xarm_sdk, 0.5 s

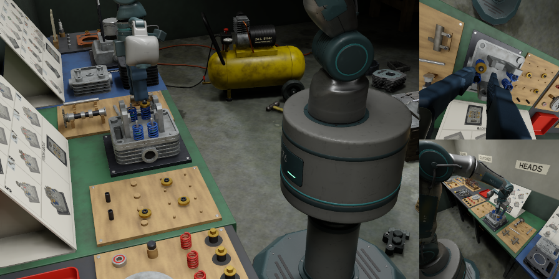R 551 -15 128, 1 18 -98, -8 98 18, 29. Base. Camera 668 1071 635, -22 -83 -51, -96 27 -4
arm.set_servo_cartesian([551.2, -14.7, 128.0, 169.5, 1.1, -175.5])
arm.set_gripper_position(272)
base.move(0.0, 0.0, 0.0)

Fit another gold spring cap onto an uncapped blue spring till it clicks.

arm.set_servo_cartesian([535.6, 83.4, 153.2, 169.9, 0.6, -168.6])
base.move(0.0, -0.1, 0.0)
